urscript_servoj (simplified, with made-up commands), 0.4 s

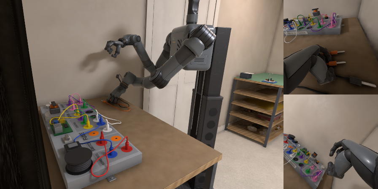R joints 13 24 -5 138 48 -71 -3, 529 -103 335, 38 40 -83, 61 57 55, 9, tips 17 29 108, 26 64 109, 6 44 75, -13 40 67. L joints 42 -7 -75 62 2 -88 148, 524 -157 -1, 29 -31 -91, -54 -84 11, 9, tips 18 -28 107, 26 -64 108, 6 -44 75, -13 -40 67. Torso joints 751. Base. Camera 498 1038 408, -15 -95 -28, -99 15 4
right: servoj([0.2218, 0.4224, -0.0818, 2.3999, 0.8434, -1.2307, -0.0463])
right: rq_move(232)
right: set_thumb([0.017, 0.029, 0.108])
right: set_index([0.026, 0.064, 0.109])
right: set_middle([0.006, 0.044, 0.075])
right: set_ring([-0.013, 0.040, 0.067])
left: servoj([0.7339, -0.1293, -1.3117, 1.0758, 0.0297, -1.5396, 2.5838])
left: rq_move(230)
left: set_thumb([0.018, -0.028, 0.107])
left: set_index([0.026, -0.064, 0.108])
left: set_middle([0.006, -0.044, 0.075])
left: set_ring([-0.013, -0.040, 0.067])
set_torso([0.751])
set_base([0.000, 0.000, 0.0000])

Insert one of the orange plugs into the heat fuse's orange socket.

right: servoj([0.2237, 0.4223, -0.0820, 2.3979, 0.8437, -1.2311, -0.0460])
right: rq_move(231)
right: set_index([0.025, 0.064, 0.109])
left: servoj([0.7332, -0.1300, -1.3119, 1.0714, 0.0332, -1.5340, 2.5826])
left: rq_move(251)
left: set_thumb([0.018, -0.033, 0.107])
left: set_index([0.025, -0.058, 0.109])
set_base([0.000, 0.000, 0.0002])
